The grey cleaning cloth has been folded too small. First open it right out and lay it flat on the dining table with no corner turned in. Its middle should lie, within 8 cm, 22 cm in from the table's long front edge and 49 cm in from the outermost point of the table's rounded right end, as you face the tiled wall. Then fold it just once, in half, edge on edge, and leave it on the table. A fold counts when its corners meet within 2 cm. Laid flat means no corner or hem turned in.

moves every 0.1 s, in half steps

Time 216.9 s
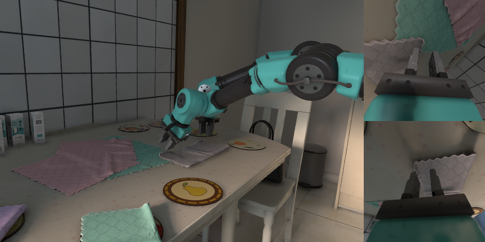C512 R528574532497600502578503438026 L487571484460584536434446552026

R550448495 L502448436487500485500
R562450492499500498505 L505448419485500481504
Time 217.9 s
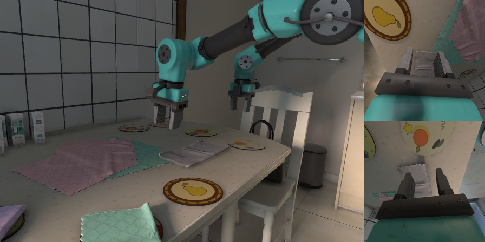C512 R563546527499600501578501438049 L489543439492599507422490562048

R546466493 L503466437487500485500
R530476494499500498500 L501478458492500491500
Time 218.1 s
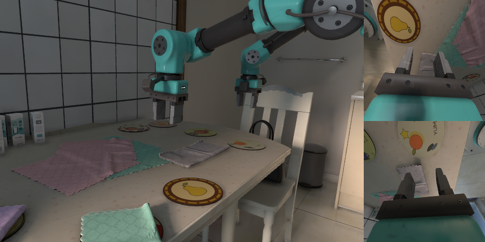C512 R568542526499600500578501438049 L490539432498600502422497563048

R513490498 L500490483495500496500
L501496494
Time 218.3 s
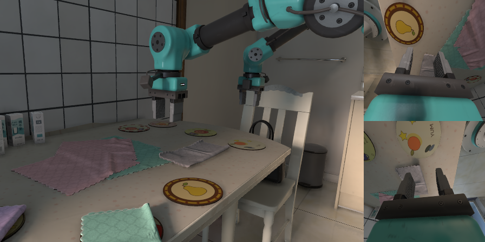C512 R570541526499600500578501438049 L490538429500600500422499563048

hold
hold
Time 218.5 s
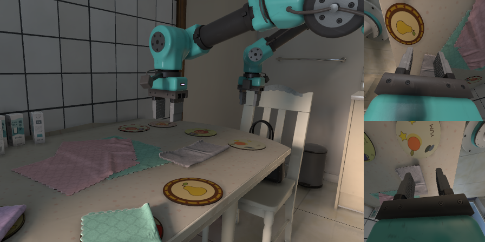C512 R570541526500600500578500438049 L490537429500600500422500563048

hold
hold
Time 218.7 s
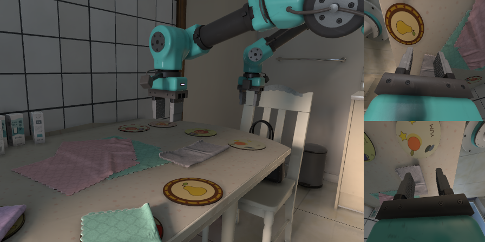C512 R570541526500600500578500438049 L490537429500600500422500563048

hold
hold
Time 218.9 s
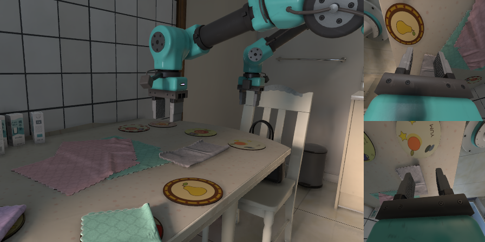C512 R570541526500600500578500438049 L490537429500600500422500563048

hold
hold
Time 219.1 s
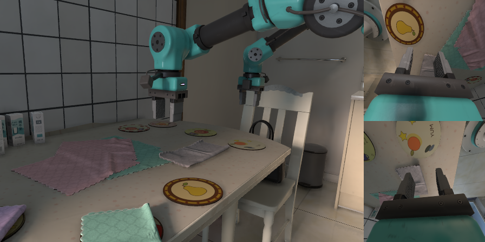C512 R570541526500600500578500438049 L490537429500600500422500563048

done
